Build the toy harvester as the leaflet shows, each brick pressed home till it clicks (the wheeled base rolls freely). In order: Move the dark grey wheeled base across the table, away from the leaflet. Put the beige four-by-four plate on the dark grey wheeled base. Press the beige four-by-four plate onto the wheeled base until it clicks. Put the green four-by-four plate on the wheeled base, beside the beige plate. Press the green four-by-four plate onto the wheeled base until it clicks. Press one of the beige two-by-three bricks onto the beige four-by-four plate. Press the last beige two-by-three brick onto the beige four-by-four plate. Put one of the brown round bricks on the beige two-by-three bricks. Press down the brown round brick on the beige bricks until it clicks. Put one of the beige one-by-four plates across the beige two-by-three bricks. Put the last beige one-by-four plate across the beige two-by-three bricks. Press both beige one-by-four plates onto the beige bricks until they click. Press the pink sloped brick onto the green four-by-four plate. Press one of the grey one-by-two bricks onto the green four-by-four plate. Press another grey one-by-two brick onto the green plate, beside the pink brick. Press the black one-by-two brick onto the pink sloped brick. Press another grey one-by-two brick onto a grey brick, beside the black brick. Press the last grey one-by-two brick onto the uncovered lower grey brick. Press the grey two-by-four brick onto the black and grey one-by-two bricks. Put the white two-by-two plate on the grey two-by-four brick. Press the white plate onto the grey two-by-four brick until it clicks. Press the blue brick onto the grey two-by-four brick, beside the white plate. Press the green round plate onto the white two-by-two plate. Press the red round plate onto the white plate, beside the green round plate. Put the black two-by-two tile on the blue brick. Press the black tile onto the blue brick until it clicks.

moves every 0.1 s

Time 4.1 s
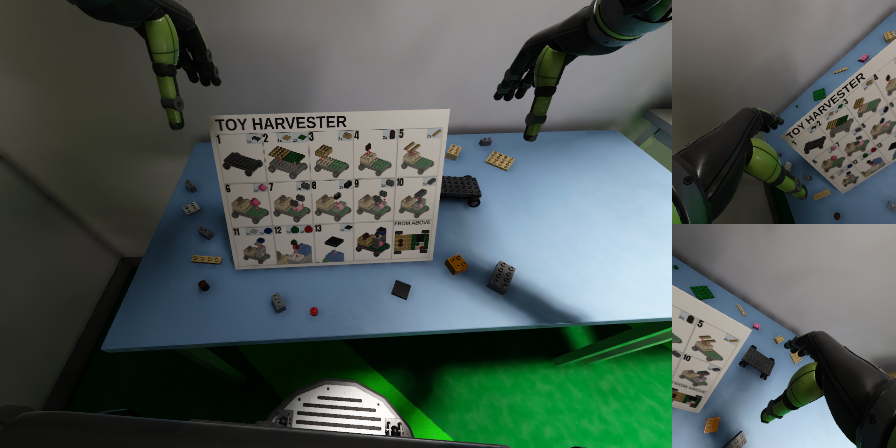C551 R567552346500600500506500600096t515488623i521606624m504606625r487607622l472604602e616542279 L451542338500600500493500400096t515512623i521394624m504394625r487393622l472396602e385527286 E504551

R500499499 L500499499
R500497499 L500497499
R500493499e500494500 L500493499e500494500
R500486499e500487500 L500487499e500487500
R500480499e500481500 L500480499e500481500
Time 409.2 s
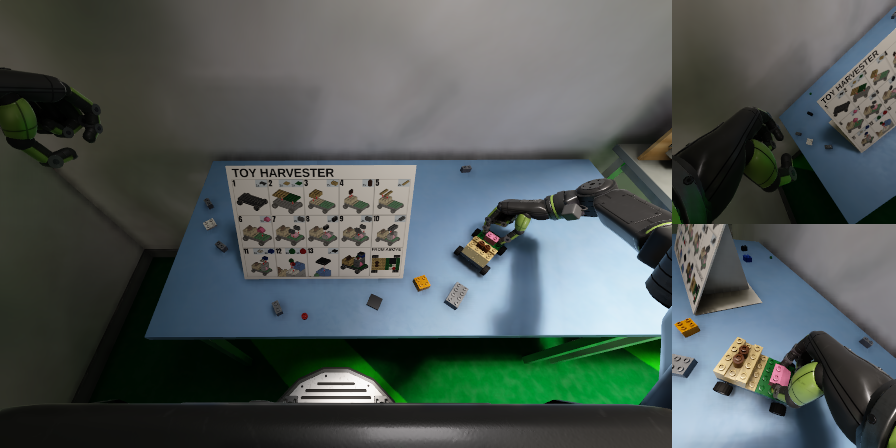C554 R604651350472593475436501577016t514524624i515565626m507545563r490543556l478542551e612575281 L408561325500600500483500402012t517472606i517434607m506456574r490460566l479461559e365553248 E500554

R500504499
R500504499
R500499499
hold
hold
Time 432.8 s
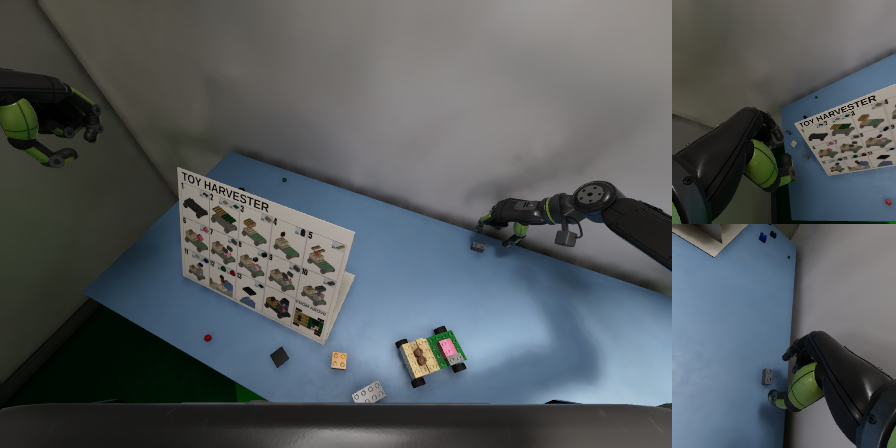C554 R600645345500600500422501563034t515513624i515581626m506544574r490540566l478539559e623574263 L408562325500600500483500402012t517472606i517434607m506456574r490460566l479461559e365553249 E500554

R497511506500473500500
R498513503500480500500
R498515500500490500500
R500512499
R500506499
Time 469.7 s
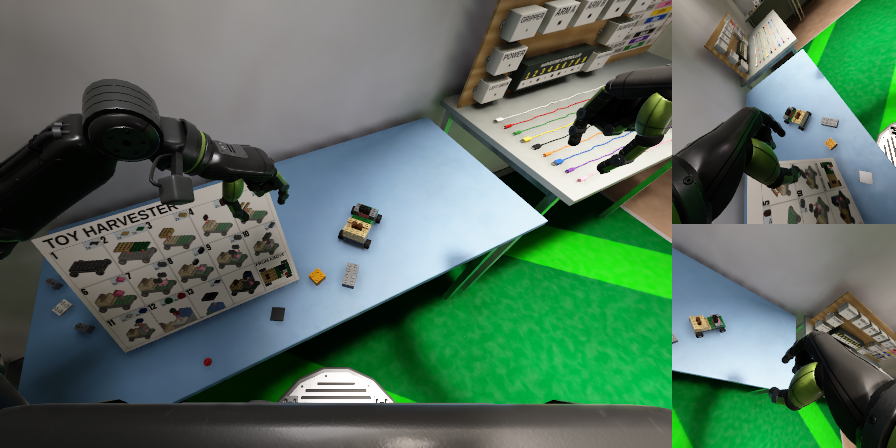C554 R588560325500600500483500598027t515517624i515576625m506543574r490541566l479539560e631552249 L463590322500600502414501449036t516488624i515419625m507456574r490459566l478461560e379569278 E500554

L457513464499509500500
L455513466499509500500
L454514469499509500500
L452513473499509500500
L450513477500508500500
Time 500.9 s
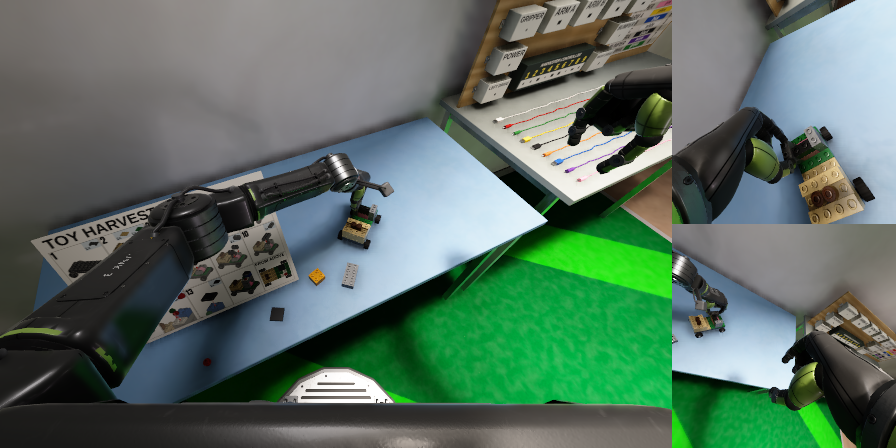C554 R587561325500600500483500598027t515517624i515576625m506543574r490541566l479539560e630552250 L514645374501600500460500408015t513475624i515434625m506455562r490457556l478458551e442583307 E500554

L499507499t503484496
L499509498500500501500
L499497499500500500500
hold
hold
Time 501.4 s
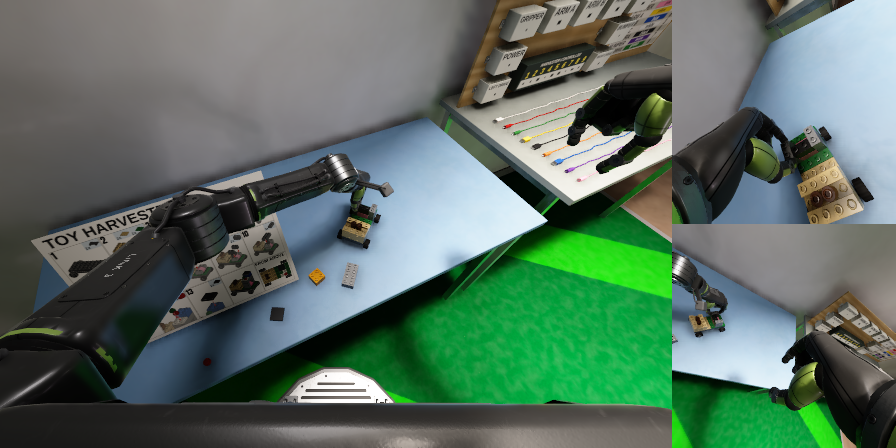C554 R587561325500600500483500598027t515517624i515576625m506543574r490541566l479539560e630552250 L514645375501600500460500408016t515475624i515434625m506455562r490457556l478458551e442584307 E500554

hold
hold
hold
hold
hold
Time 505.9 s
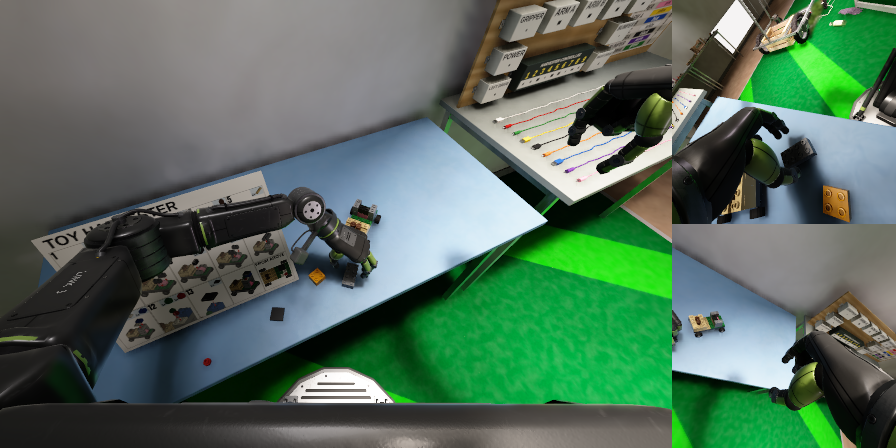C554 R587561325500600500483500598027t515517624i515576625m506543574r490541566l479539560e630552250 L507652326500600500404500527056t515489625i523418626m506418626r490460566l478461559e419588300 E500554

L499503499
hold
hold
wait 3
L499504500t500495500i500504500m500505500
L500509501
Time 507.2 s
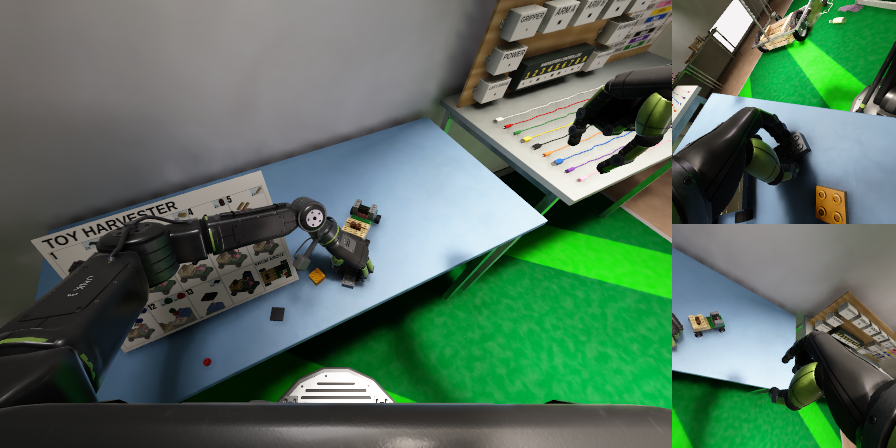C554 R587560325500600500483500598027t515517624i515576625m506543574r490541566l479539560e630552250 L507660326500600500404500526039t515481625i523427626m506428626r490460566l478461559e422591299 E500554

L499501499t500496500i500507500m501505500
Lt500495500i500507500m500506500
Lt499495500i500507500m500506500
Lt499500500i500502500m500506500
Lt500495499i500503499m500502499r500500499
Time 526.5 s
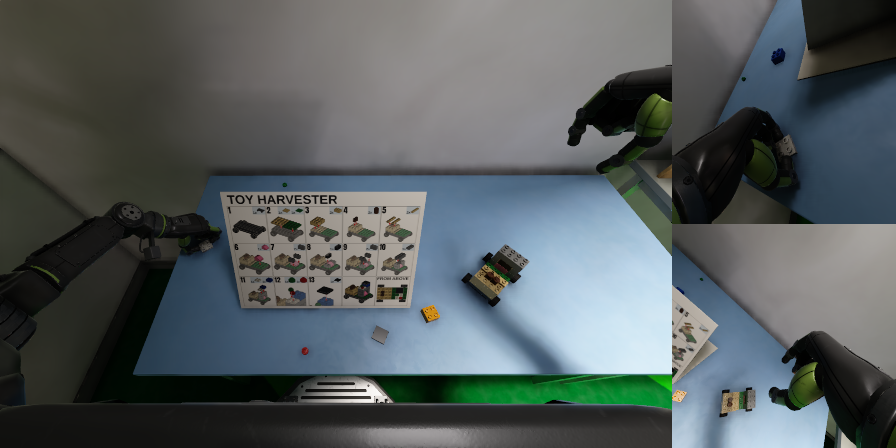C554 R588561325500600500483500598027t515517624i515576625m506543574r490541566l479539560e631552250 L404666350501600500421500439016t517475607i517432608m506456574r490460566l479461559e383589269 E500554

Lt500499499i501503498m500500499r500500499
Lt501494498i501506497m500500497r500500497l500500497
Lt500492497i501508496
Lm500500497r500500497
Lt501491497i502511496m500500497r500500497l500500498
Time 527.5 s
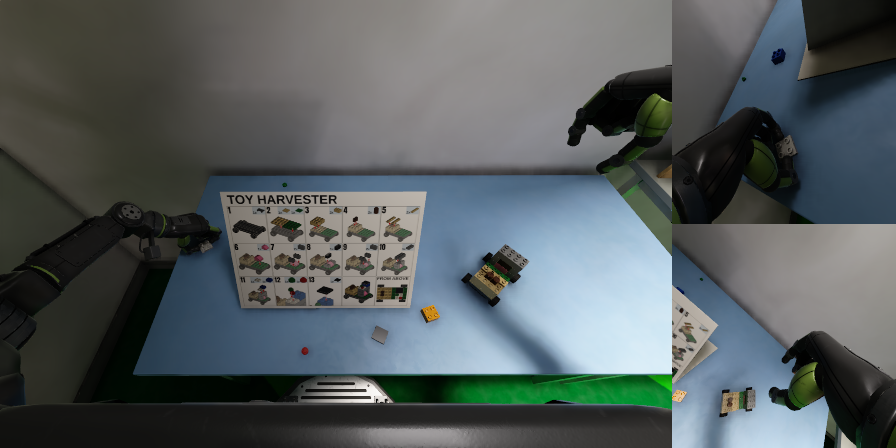C554 R588561325500600500483500598027t515517624i515576625m506543574r490541566l479539560e631552250 L404666350500600500421500439016t518475607i518433608m506456567r491460559l479460554e383589269 E500554

L500484499
L500470500m500500497l500499498
L500457500
L500449499m500499498r499499499
L500446499
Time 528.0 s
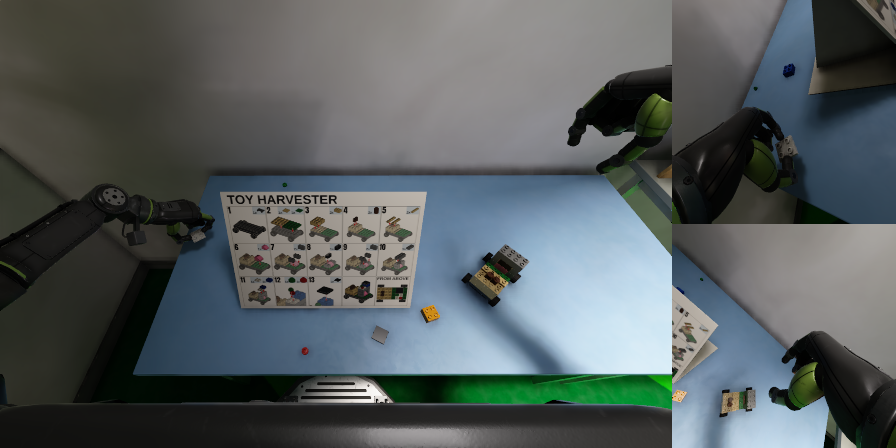C554 R588561325500600500483500598027t515517624i515576625m506543574r490541566l479539560e631552250 L404649350500600500421500439016t517475607i518433608m506456563r490459557l478459551e377581266 E500554

R500499499 L500446500
L500445500r500498499
L500446500e492478499
L499446500
L500446499
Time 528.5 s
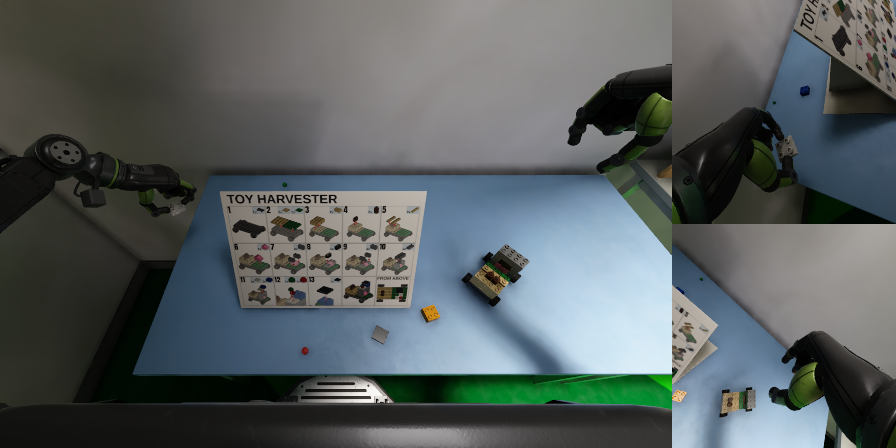C554 R588560325500600500483500598027t515517624i515576625m506543574r490541566l479539560e631552250 L404620350500600500421500439016t517475607i518433608m506455563r490457556l478458551e372569264 E500554

L500445499
L500447500
L500450500
L501457500
L500466499
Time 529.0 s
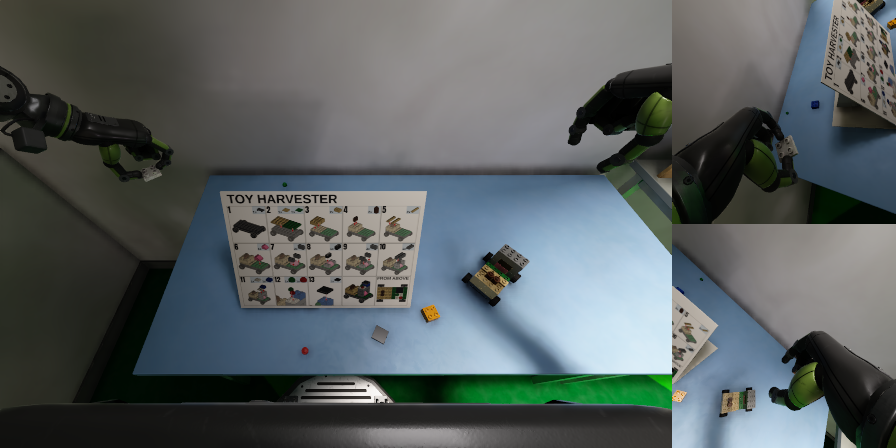C554 R588560325500600500483500598027t515517624i515576625m506543574r490541566l479539560e631552250 L404593350500600500421500439016t517475607i518433608m506455563r490457556l478458551e371562266 E500554

L500479499
L500491499
L500497499
hold
hold
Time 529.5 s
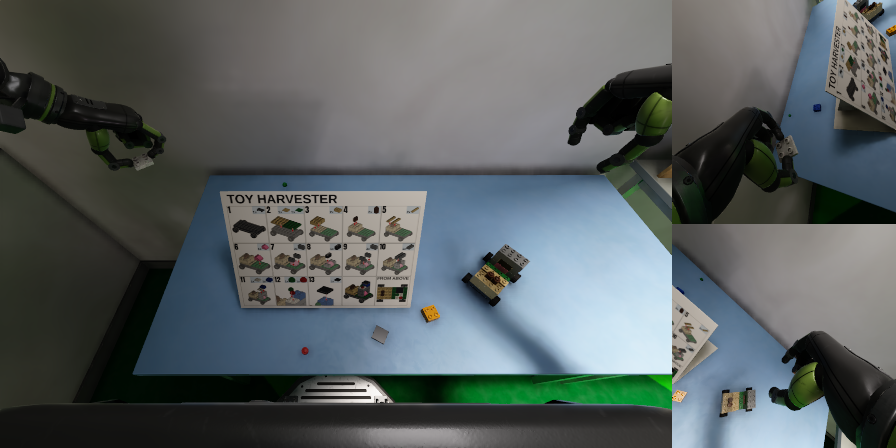C554 R588560325500600500483500598027t515517624i515576625m506543574r490541566l479539560e631552250 L404587350500600500421500439016t517475607i518433608m506455563r490457556l478458551e372561267 E500554

B499498496
B497493486
B493486470
B488479455
B485474443
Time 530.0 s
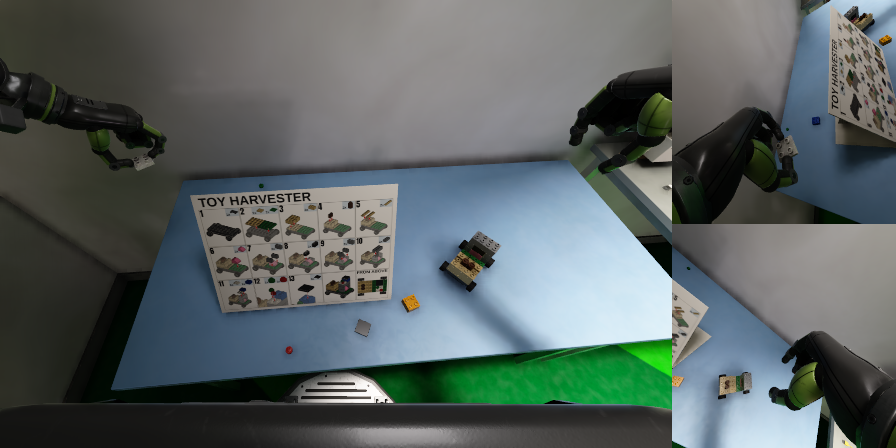C554 R588560325500600500483501598027t515517624i515576625m506543574r490541566l479539560e631552252 L405588350500600500421500439016t517475607i518433608m506455563r490457556l478458551e371561264 E500554

B483470435
B482468430
B481468429
B483470433
L498500499 B485473441
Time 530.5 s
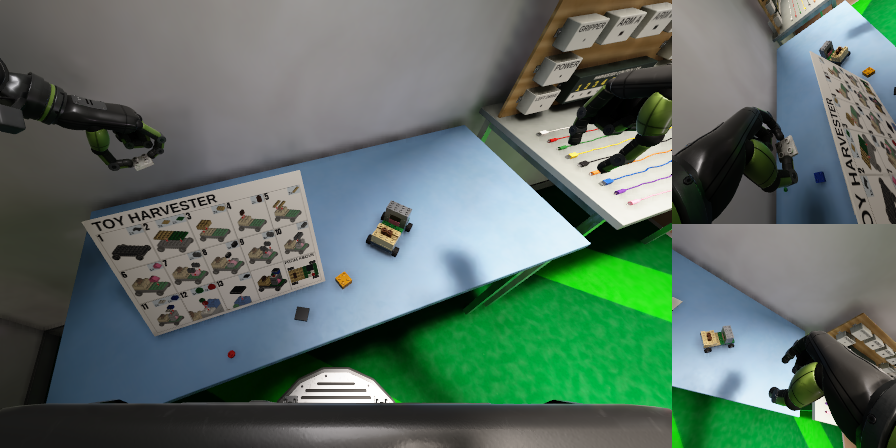C554 R587560325500600500483500598027t515517624i515576625m506543574r490541566l479539560e628552253 L404587350500600500421500439016t517475607i518433608m506455563r490457556l478458551e368561265 E500554

B488478452
B491484466
B495492481
hold
hold
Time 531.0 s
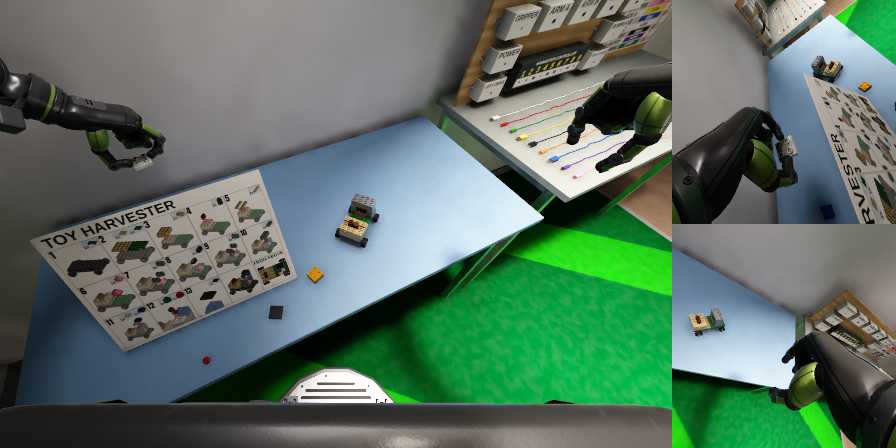C554 R587560326500600500483500598027t515517624i515576625m506543574r490541566l479539560e630552251 L403588351500600500421500439016t517475607i518433608m506455563r490457556l478458551e371561268 E500554

hold
hold
hold
hold
hold
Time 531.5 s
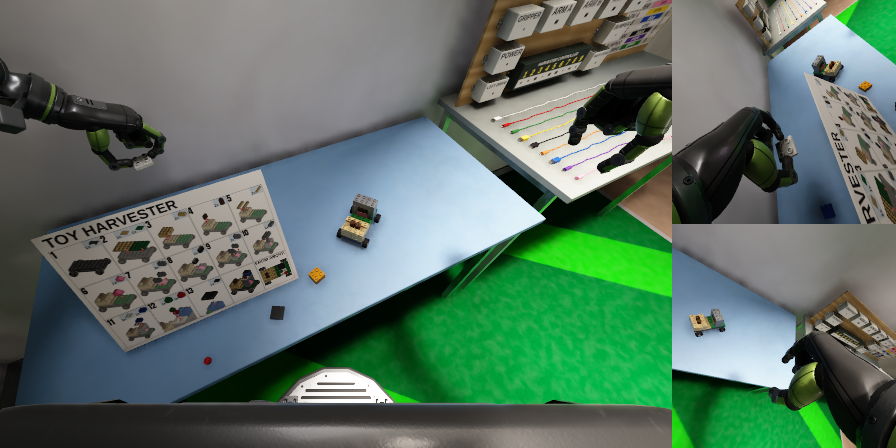C554 R588560325500600500483500598027t515517624i515576625m506543574r490541566l479539560e631552250 L404587350500600500421500439016t517475607i518433608m506455563r490457556l478458551e371561267 E500554

hold
hold
L509501504
L521503509500499500500
L534506515500498500500
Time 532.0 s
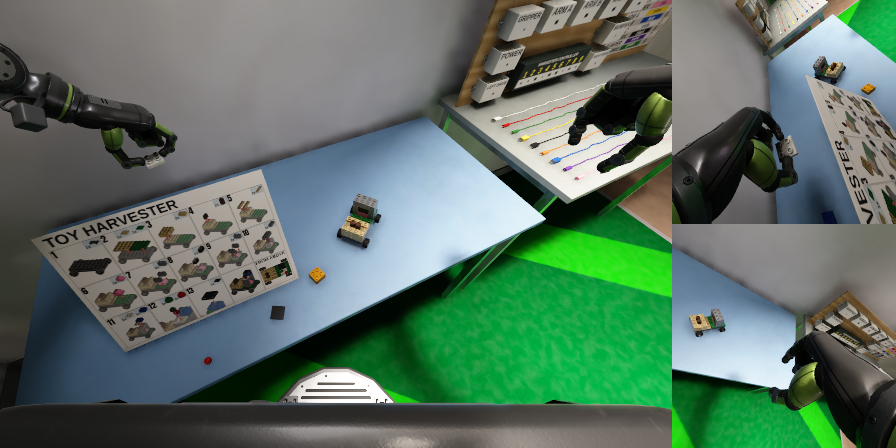C554 R588560325500600500483500598027t515517624i515576625m506543574r490541566l479539560e631552250 L410589353500600500422500438016t517475607i518433608m506455563r490457556l478458551e373562270 E500554

L542507520500496500500
L547508523500496500500
L548509523501496500500
L548509522501495500500
L548509521501495500500
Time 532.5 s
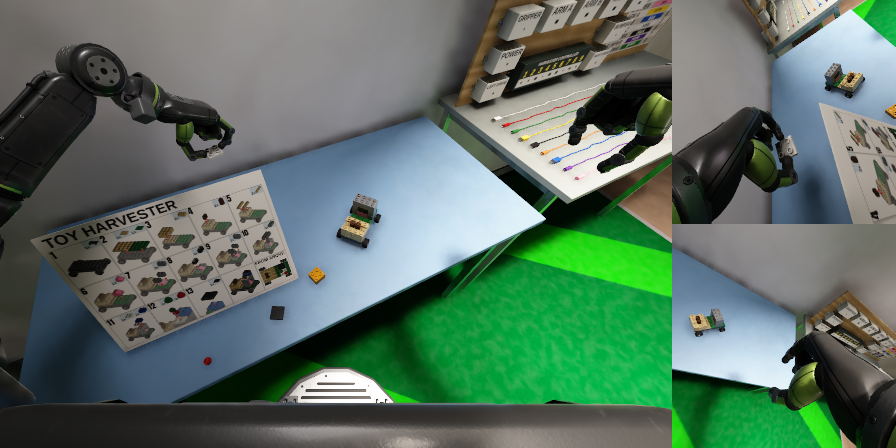C554 R588560325500600500483500598027t515517624i515576625m506543574r490541566l479539560e631552250 L435594366500600500427500432016t517475607i518433608m506455563r490457556l478458551e383566284 E500554

L548508520501494500500e526503527
L549509518501494500500e527501526
L550508514501494500500
L551508510500494500500
L552508506500494500500
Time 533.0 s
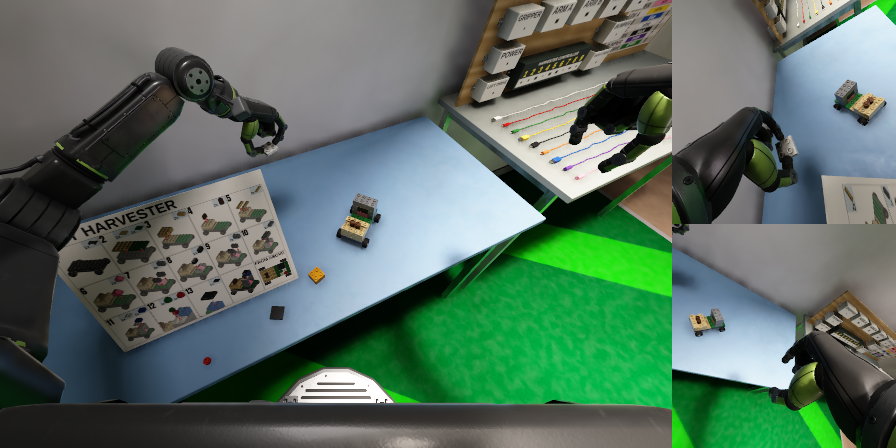C554 R588560325500600500483500598027t515517624i515576625m506543574r490541566l479539560e631552250 L462599374500600499435499424016t517475607i518433608m506455563r490457556l478458551e398568298 E500554

L553509502501494500500
L552508498501493500500
L552508496501494500500
L552507495501494500500
L553508494500494500500e538501513
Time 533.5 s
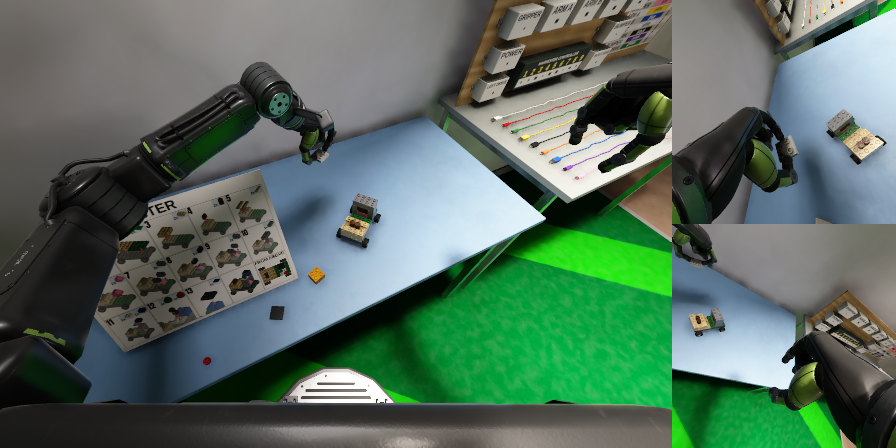C554 R587560325500600500483500598027t515517624i515576625m506543574r490541566l479539560e631552250 L491604374500600500445500417016t517475607i518433608m506455563r490457556l478458551e416571307 E500554

L552509494500494499500
L551511495501494499500
L547518495501495500500
L543526495501495500500
L533537496500495500500
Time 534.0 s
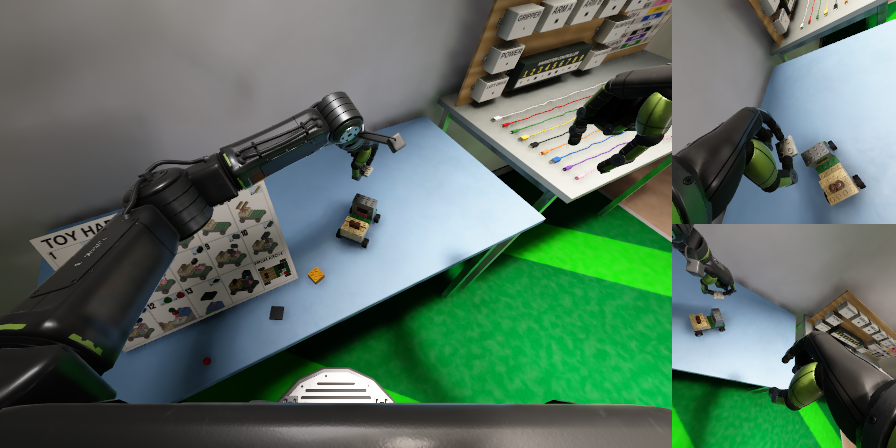C554 R587560325500600500483500598027t515517624i515576625m506543574r490541566l479539560e630552250 L517615372500600500453500411016t517475607i518433608m506455563r490457556l478458551e438574310 E500554

L523543497500496500500
L511545497501497499500e517518494
L503541498501498499500
L499531499
L499521499
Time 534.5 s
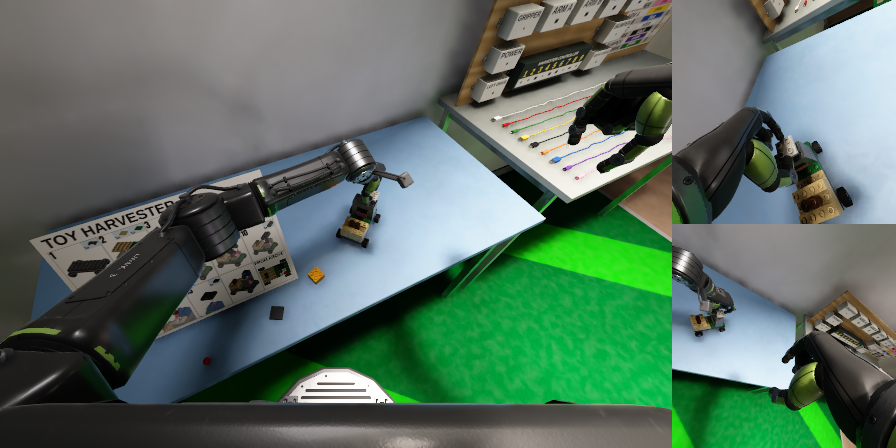C554 R587560325500600500483500598027t515517624i515576625m506543574r490541566l479539560e630552250 L522636371500600500457500410016t517475607i518433608m506455563r490457556l478458551e446583307 E500554

L499510499
hold
hold
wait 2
Lt500490495i501510496
hold
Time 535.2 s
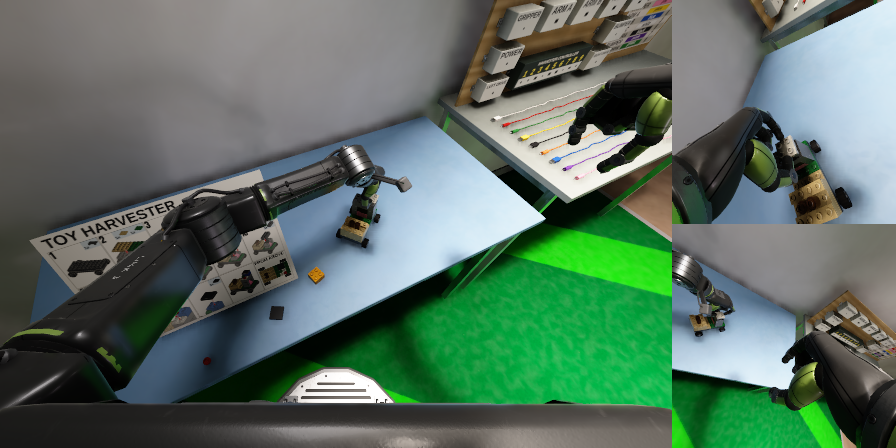C554 R587560325500600500483500598027t515517624i515576625m506543574r490541566l479539560e630552250 L522638372500600500457500410016t517475607i518433608m506455563r490457556l478458551e447584306 E500554

hold
hold
hold
L498499498
hold
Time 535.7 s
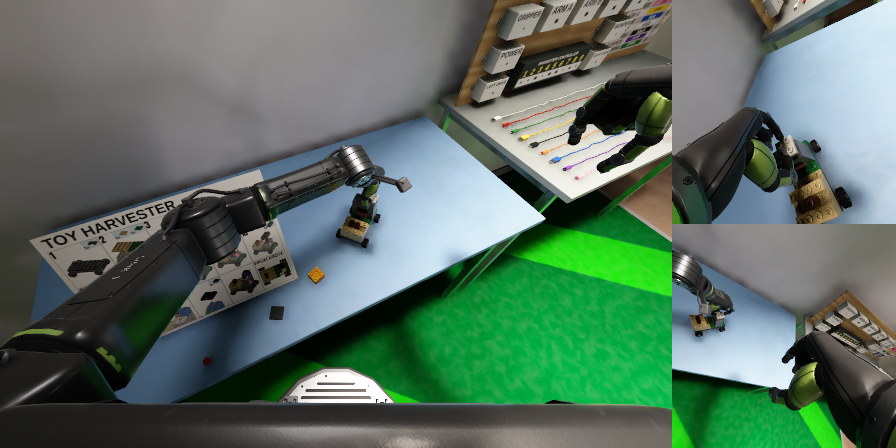C554 R587560325500600500483500598027t515517624i515576625m506543574r490541566l479539560e630552250 L521638371500600500457500410016t518475607i517433609m506455563r490457556l478458551e446584306 E500554

L498499499
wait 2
L499499499500500498500
L498500498500499495500
L498502498500499495500
L499502499500500496500
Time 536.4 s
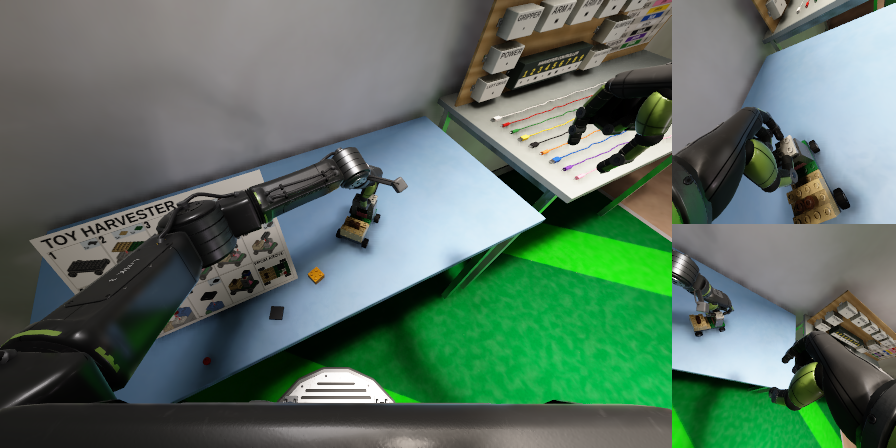C554 R587560325500600500483500598027t515517624i515576625m506543574r490541566l479539560e630552250 L521639371505600500458502409016t518475607i517433609m506455563r490457556l478458551e444586306 E500554

hold
hold
L499499499
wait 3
Lt499491496
hold
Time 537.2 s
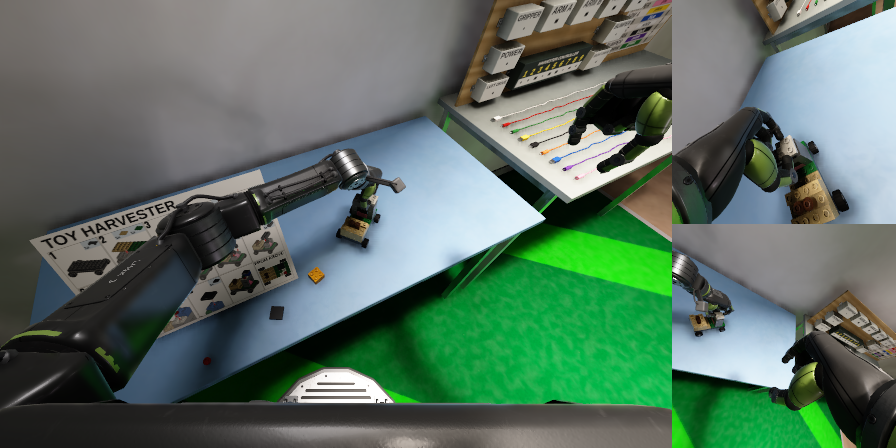C554 R587560325500600500483500598027t515517624i515576625m506543574r490541566l479539560e630552250 L521639371507600500458503409016t517475607i517433609m506455563r490457556l478458551e444587305 E500554

hold
hold
L499500499501501499500
hold
L498500499
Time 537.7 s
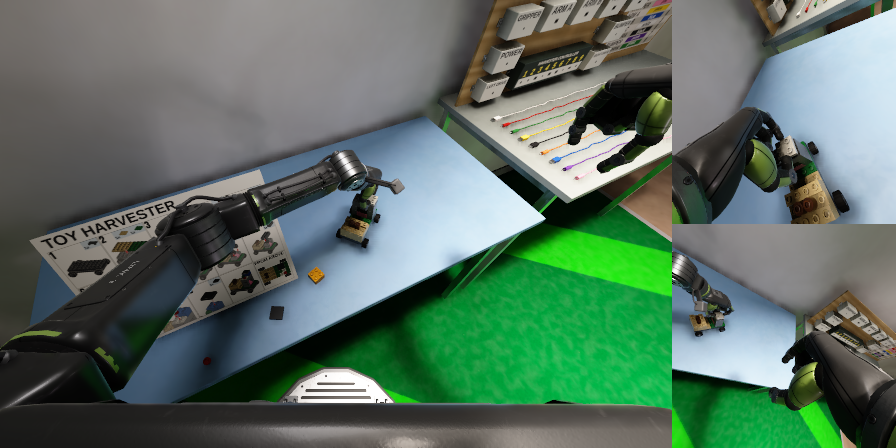C554 R587560325500600500483500598027t515517624i515576625m506543574r490541566l479539560e630552250 L521639371508600500457504410016t517475607i517433609m506455563r490457556l478458551e443587305 E500554

L499500499
L499501499
L499502498
L499503498
L499504499
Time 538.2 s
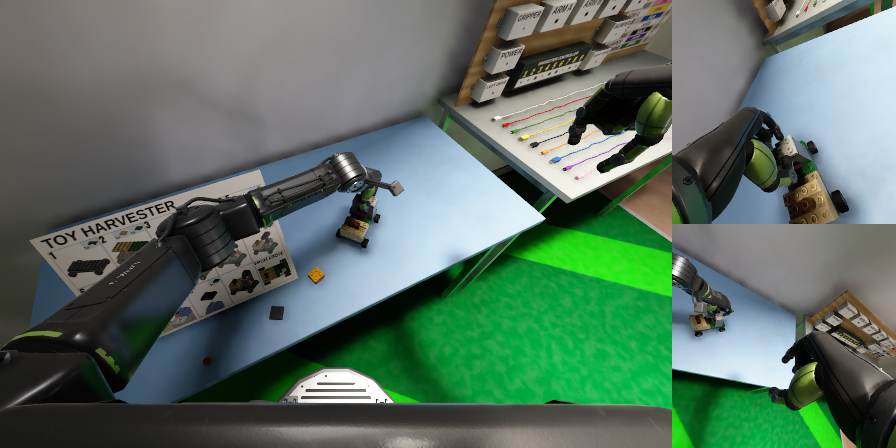C554 R587560325500600500483500598027t515517624i515576625m506543574r490541566l479539560e630552250 L521641371508600501457504410016t517475607i517433609m506455563r490457556l478458551e444588305 E500554

L499505499
L499499499
hold
hold
hold
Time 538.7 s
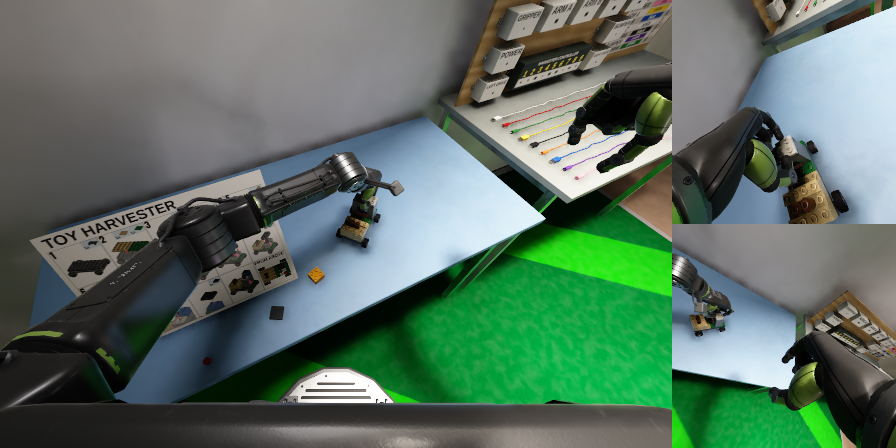C554 R587560325500600500483500598027t515517624i515576625m506543574r490541566l479539560e630552250 L521641371508600500457504410016t517474607i517433609m506455563r490457556l478458551e444588305 E500554

hold
hold
hold
hold
L499498499t500493497i502510495
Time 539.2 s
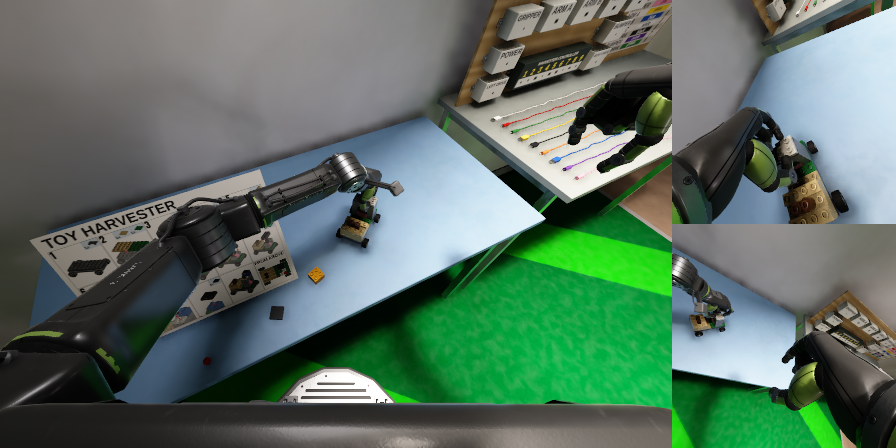C554 R587560325500600500483500598027t515517624i515576625m506543574r490541566l479539560e630552250 L521641371508600500457504410016t517474607i517433609m506455563r490457556l478458551e444588305 E500554

L499497499t500497499i501504498
Lt500501500i500499500
L499496499t499503500i499497500
L499493499501500502500t499505500i499495500
L499491499501500504500i499493500m500501504r500502504l500501501
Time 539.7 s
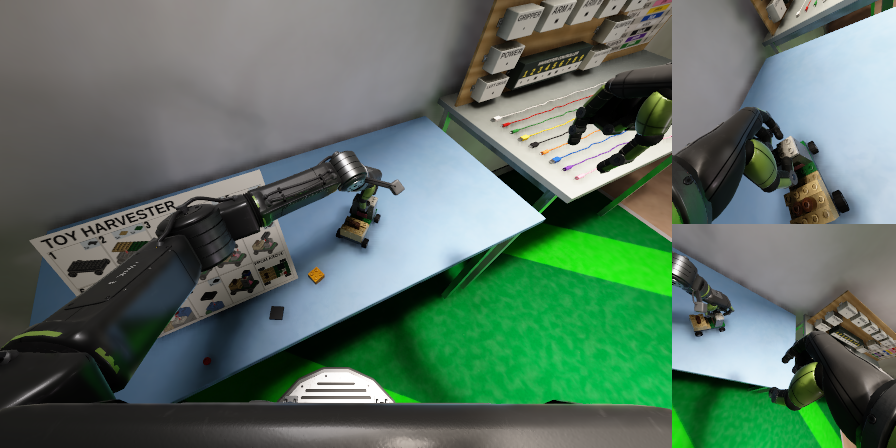C554 R587560325500600500483500598027t515517624i515576625m506543574r490541566l479539560e630552250 L521639371507600501457504410020t516477607i517430609m506455563r490457556l478458551e444587305 E500554

L500493499501500505500t500503500i499496499m500501506l500502505
L500496499501500504500i500498499r500502507l500501504
Li500500499m500500506l500501503
Lm500500506l501500502
Lr500500502
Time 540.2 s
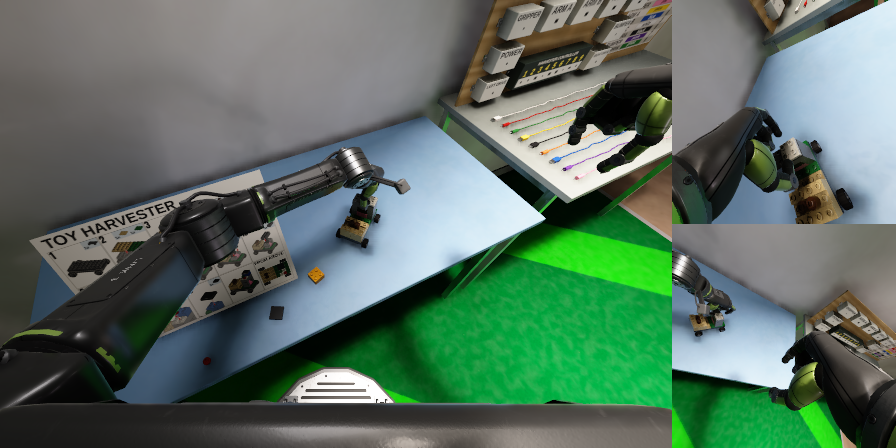C554 R587560325500600500483500598027t515517624i515576625m506543574r490541566l479539560e630552250 L521638371501600502457502410024t516480607i516426608m506456571r490459563l478460556e445585306 E500554

Lr500500502l500500502
Lm500500501r500500502l500500502
Lr500500502
Lt501494500i501506500l501501502
Lt501493500i500502500
Lt500496499i500504499m500500499r500500499l501500500
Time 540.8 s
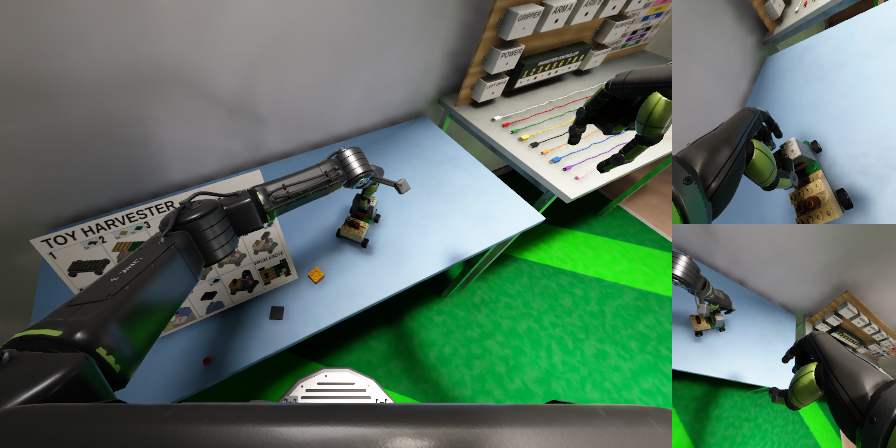C554 R587560325500600500483500598027t515517624i515576625m506543574r490541566l479539560e630552250 L521638371501600502457502410018t517476607i517430608m506456574r490459566l479461559e445585306 E500554

Lt501493500i501505500m500500501r500501500l500500501
hold
Lt500499500m500500501r500500501l500500501
Lt500501500i500504500
Lt500500499
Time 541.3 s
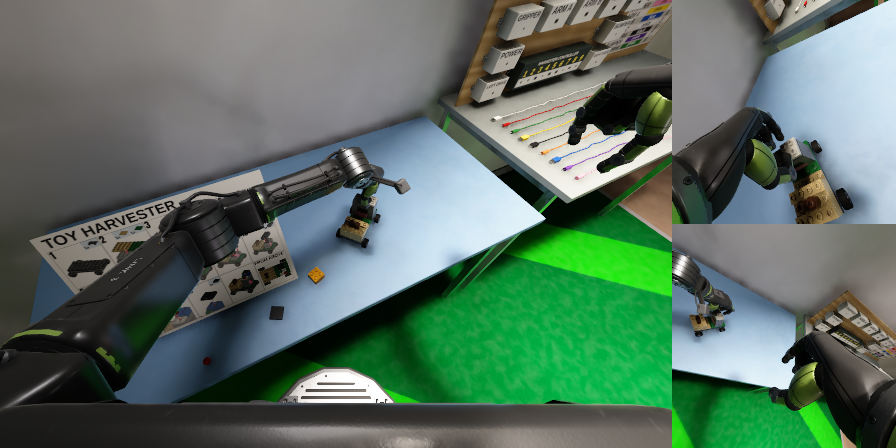C554 R587560325500600500483500598027t515517624i515576625m506543574r490541566l479539560e630552250 L521638371501600502457502410011t517471606i518435608m506456575r490460566l479461560e445585306 E500554

Lt500498500
Lt500499499i500502499m500500499r500500499l500500499
Lt500495498i501506497m500500497r500500497l500500498
Lt500499500i500501500m500500499r500500499l500500499
Lt501496499i501504499m500500499r500500499l500500499
Lt500501502i499497502m500500502r500500502l500500501
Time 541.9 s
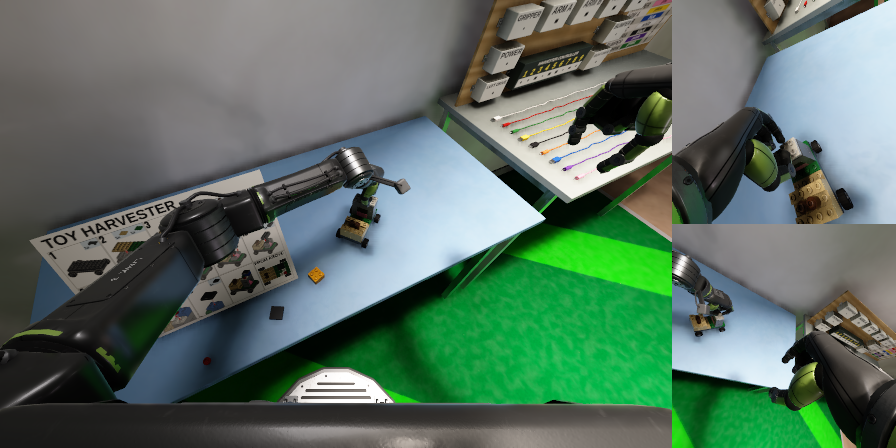C554 R587560325500600500483500598027t515517624i515576625m506543574r490541566l479539560e630552250 L521638371501600502457502410004t518467605i518440607m506457573r490460565l479461559e445585306 E500554

Lt500501501
hold
Li500499500
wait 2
L499501499
L499506498500499501500
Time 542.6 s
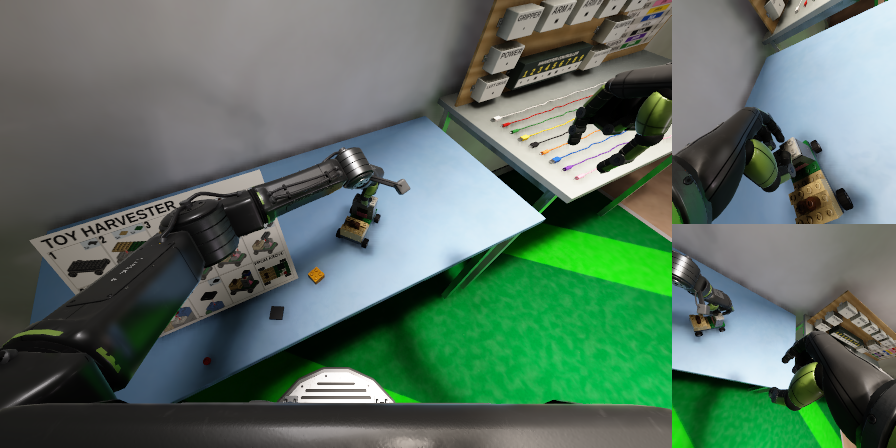C554 R587560325500600500483500598027t515517624i515576625m506543574r490541566l479539560e630552250 L521639372501600502457502410007t518468606i518437608m506457574r490460566l478461560e445586306 E500554

L499509498
L499508499
L498508499
L498508499
L498508498t500502502
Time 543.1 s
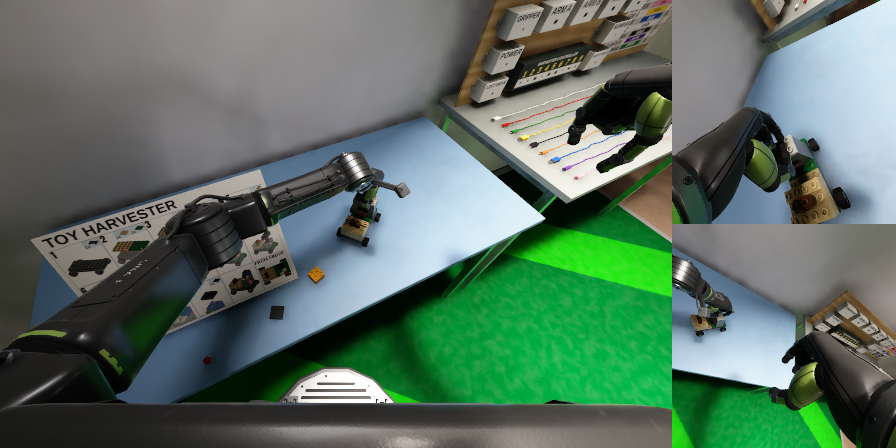C554 R587560325500600500483500598027t515517624i515576625m506543574r490541566l479539560e630552251 L522641372501600502458503409006t518467604i518436607m506457574r490460566l478461560e447587306 E500554

L498509498t500502503i500502500
L497509498t500502503i500501500
L497510498t500499502i500503499m500500499r500500499l500500499
L497510498499500501500t501496501i501505498m500500497r500500497l501500497
L497510497t501495500i501507497
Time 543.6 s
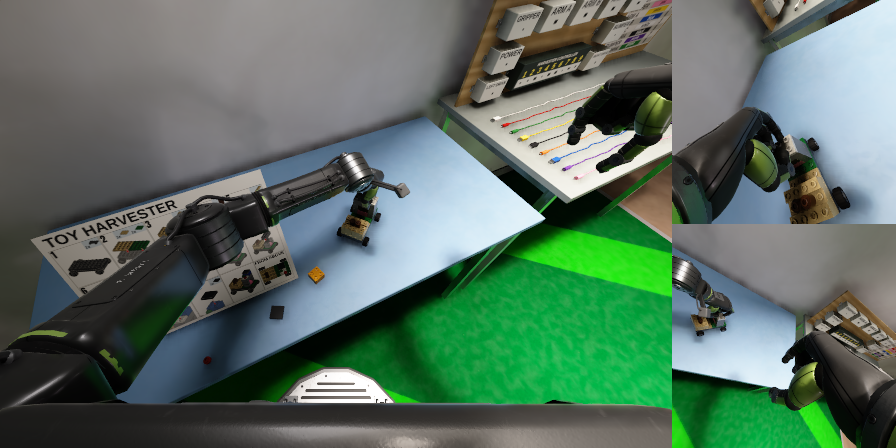C554 R587560326500600500483500598027t515517624i515576625m506543574r490541566l479539560e630552251 L522641373501600502457502410005t517466603i518436607m506456572r490460564l479461558e447587306 E500554

Lt501495500i501508497m500500497r500500497
Lm500500497r500500497l501499497
Lm500500497
Lt500498502i501506498m500500497r500500497
Lt500499502i501505498m500500497r500500497l500500498
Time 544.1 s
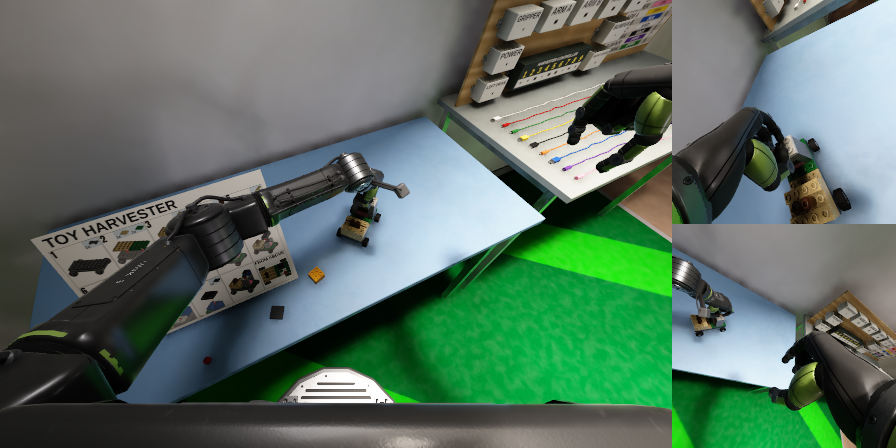C554 R587560326500600500483500598027t515517624i515576625m506543574r490541566l479539560e630552251 L522641372501600502457502410001t518463602i518437607m506456568r491460560l480460554e447587306 E500554

Lt500500503i501504499m500500497l500500498
L498510498499500501500t500502503i501503499m500500497r499499498
L498511498498500501500t500503504i500502500m500499498l500499499
L498511497497500502500i500501500m500499500r499498500l500499500
L498512497497500502500t500504504m500500502r500499501l500500502
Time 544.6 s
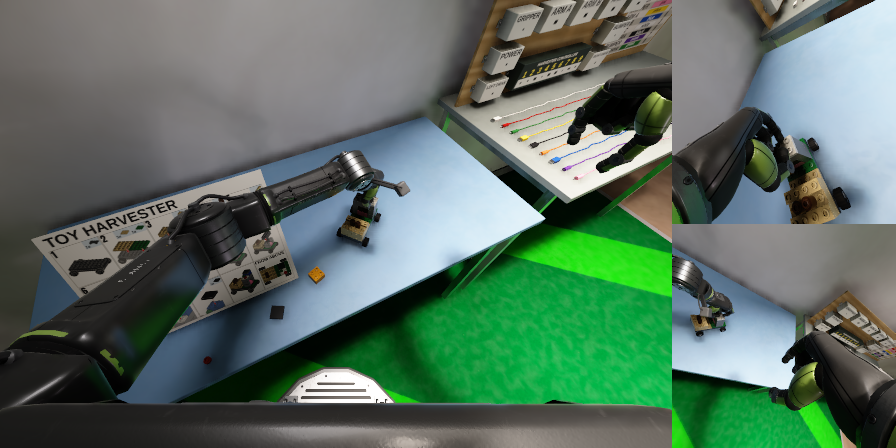C554 R587560326500600500483500598027t515517624i515576625m506543574r490541566l479539560e630552251 L522642373501600500457500410002t518464602i518438606m506456565r490459558l479459553e449586306 E500554

L498513497497500502500i500500501m500501504r500500502
L497513497497500502500r500500503l500501503
Lt500502504i500501501
Lt500500503i500502500m500499499r500499499l501500500
Li500503500m500500497r500500497l501499498
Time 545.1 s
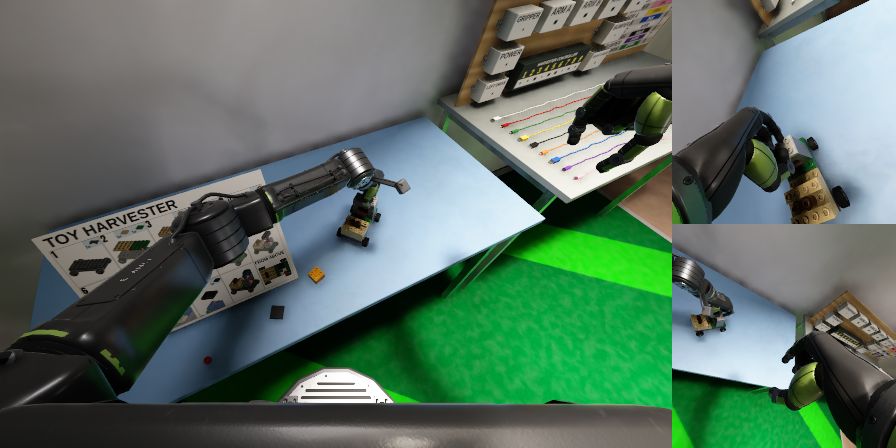C554 R587560326500600500483500598027t515517624i515576625m506543574r490541566l479539560e630552251 L522642373500600498457498410002t518464602i518438606m506456568r490458561l479460555e450586306 E500554

Lr500500497
Lm500500497r500499497l500499498
Li500502500m500499498l500499498
Li500502501
hold
L498513497
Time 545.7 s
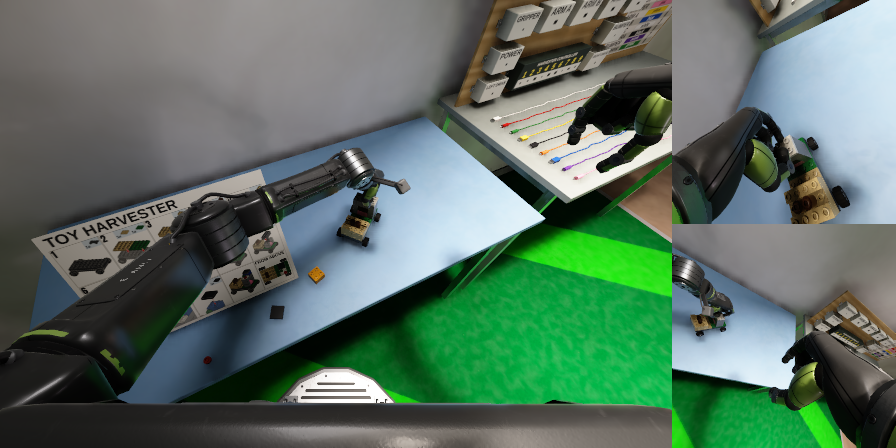C554 R587560326500600500483500598027t515517624i515576625m506543574r490541566l479539560e630552251 L522642373500600498457498410003t518464602i518438606m506456564r490458557l478458552e450586306 E500554

hold
Lt500501504
L497513496
L497511496t500502504i500501501m500500502r500500501l501501501
L497508496t500504504i500499501m500501505r500502503l501502503
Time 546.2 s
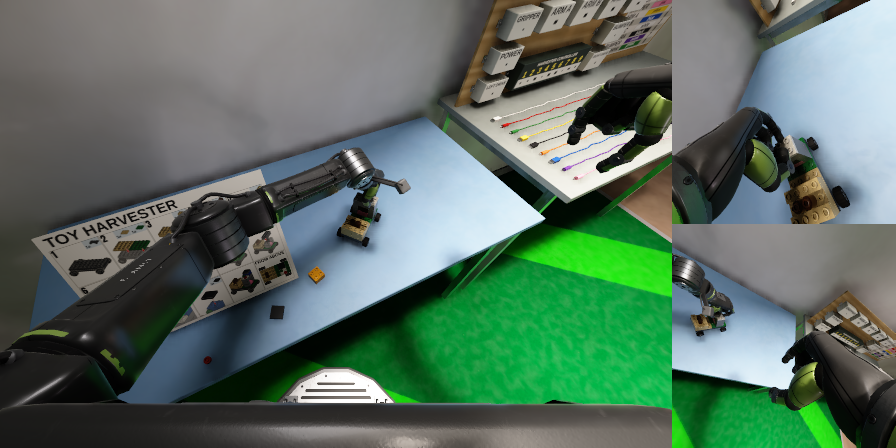C554 R587560326500600500483500598027t515517624i515576625m506543574r490541566l479539560e630552251 L522642373500600498457498410003t518464602i518438606m506456564r490458557l479459552e450586306 E500554

L497505497t499507505i499497502m500500506r500502507l501503504e500496502
L498503497t499508504m500500506r500501504l500501506e499494503
L498501498t499509505i499496502m500500506e500495503
L497501498t500507504m500501504r500500502
L497500498t500506504m500500502r500501503l500500502
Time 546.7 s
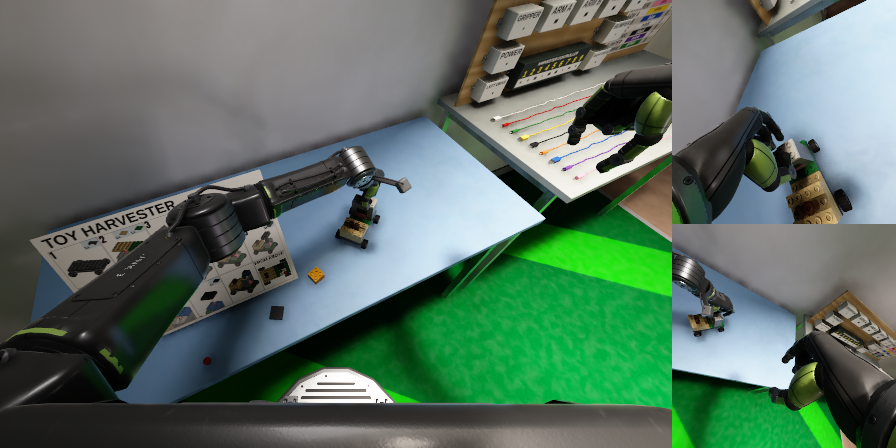C554 R587560325500600500483500598027t515517624i515576625m506543574r490541566l479539560e630552250 L522641372499600497457497410011t517471605i517434608m506457573r490459563l479460559e449583307 E500554

Lt500505504m500500501r500500502
L498498498i500501500r500500502
L498493499t499503503
L498487499
L499480499t500498499
